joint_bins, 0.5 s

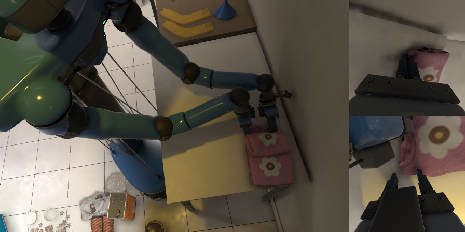R joints -36 37 71 -9 -99 8, 585 104 43, 22 -4 -97, 41 -90 13, 54. L joints 2 30 73 27 -80 -154, 697 138 24, 39 -43 -81, 34 -75 56, 6. Torso joints 601. Base. Camera 587 -365 1108, -27 35 -89, 93 35 -14

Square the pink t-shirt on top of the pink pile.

128 125 120 127 141 129 144 128 128 128 128 128 128 18 128 128 128 128
